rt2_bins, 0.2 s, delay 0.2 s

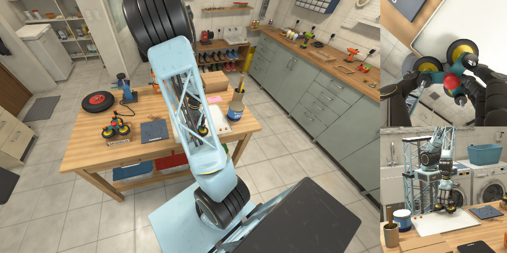R 501 -205 976, -3 5 -100, 37 -93 -5, 80, tips 0 -63 175, 30 58 178, 0 40 179, -30 56 178. Camera 5 159 1712, 54 -36 -76, -56 -83 0

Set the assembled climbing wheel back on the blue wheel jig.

0 128 130 133 123 126 129 147 128 128 128 128 128 128 128 128 128 128 128 128
